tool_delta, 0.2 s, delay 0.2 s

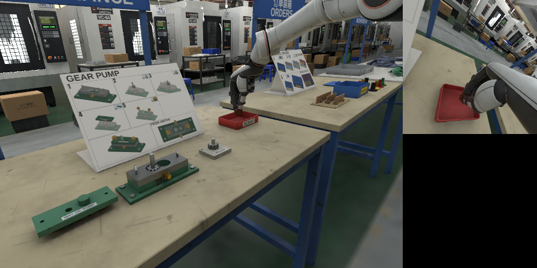R 151 254 974, -3 100 8, -31 -8 95, 0, tips 22 56 176, 34 77 177, 9 75 178, -15 61 79, -31 60 72. Camera 336, -1 36 93, 100 4 0

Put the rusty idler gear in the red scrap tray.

R500498528500500500500t500509497i499495498m500495498r500501500l501499501
